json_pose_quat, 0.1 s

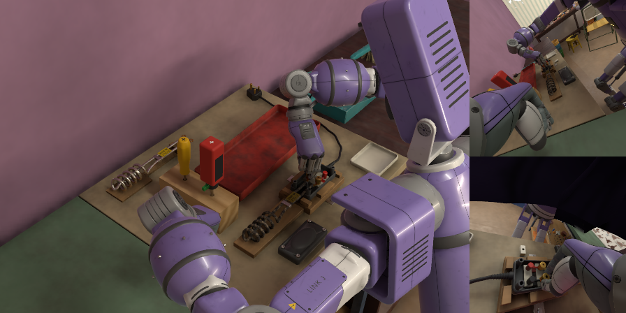R 433 -47 904, -1 1 -100, -92 40 1, 2, tips 14 35 124, 16 60 125, 6 44 65, -10 42 56. L 329 359 982, 0 0 -100, -36 93 0, 0, tips 21 -44 80, 17 -46 124, 6 -44 75, -10 -40 66. Base. Camera -335 856 1926, 58 -50 -64, -64 -77 2
{"right": {"position": [0.433, -0.047, 0.904], "rotation": [0.003, 0.550, -0.835, -0.006], "gripper": 0.002, "thumb": [0.014, 0.035, 0.124], "index": [0.016, 0.060, 0.125], "middle": [0.006, 0.044, 0.065], "ring": [-0.010, 0.042, 0.056]}, "left": {"position": [0.329, 0.359, 0.982], "rotation": [0.000, 0.185, -0.983, -0.002], "gripper": 0.000, "thumb": [0.021, -0.044, 0.080], "index": [0.017, -0.046, 0.124], "middle": [0.006, -0.044, 0.075], "ring": [-0.010, -0.040, 0.066]}, "base": [0.000, 0.000, 0.000]}

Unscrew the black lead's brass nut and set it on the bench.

{"right": {"rotation": [0.002, 0.513, -0.859, -0.006], "gripper": 0.000, "thumb": [0.015, 0.037, 0.123], "index": [0.016, 0.058, 0.125], "middle": [0.006, 0.045, 0.065], "ring": [-0.010, 0.042, 0.057]}, "left": {"rotation": [0.000, 0.185, -0.983, -0.001], "index": [0.017, -0.047, 0.125], "ring": [-0.010, -0.040, 0.067]}}
